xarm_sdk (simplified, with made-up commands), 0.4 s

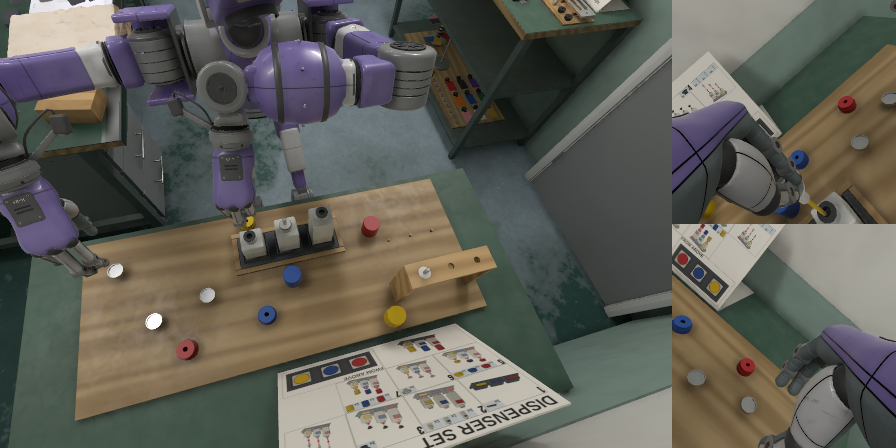R 486 -320 239, 0 1 -100, 98 18 0, 50, tips 15 14 125, 24 79 125, 7 79 125, -10 40 66. L 463 -83 220, 0 0 -100, -98 17 0, 0, tips 16 -40 124, 24 -52 126, 6 -55 126, -10 -41 60. Base. Camera 767 -14 766, -39 17 -90, 26 96 7
right.set_servo_cartesian([486.4, -320.1, 239.1, -179.9, -0.4, 100.3])
right.set_gripper_position(439)
right.move_thumb(15.0, 14.5, 124.5)
right.move_index(23.6, 79.0, 125.2)
right.move_middle(6.7, 79.0, 125.4)
right.move_ring(-10.0, 40.2, 65.9)
left.set_servo_cartesian([462.6, -82.9, 220.1, -180.0, -0.1, -99.9])
left.set_gripper_position(0)
left.move_thumb(15.7, -40.0, 124.3)
left.move_index(23.7, -51.6, 125.8)
left.move_middle(6.0, -54.9, 125.6)
left.move_ring(-9.9, -41.2, 60.1)
base.move(0.0, 0.0, 0.0)

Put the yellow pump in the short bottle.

right.set_servo_cartesian([486.4, -320.1, 239.0, -179.9, -0.4, 100.3])
right.set_gripper_position(440)
right.move_thumb(14.6, 14.2, 124.5)
right.move_index(23.6, 79.5, 125.2)
right.move_middle(6.6, 78.2, 125.4)
right.move_ring(-10.0, 40.2, 66.0)
left.set_servo_cartesian([469.4, -82.8, 214.5, -180.0, -0.1, -100.0])
left.move_thumb(16.3, -44.1, 123.0)
left.move_index(23.3, -50.2, 124.8)
left.move_middle(6.2, -52.8, 124.9)
base.move(0.0, 0.1, 0.0)
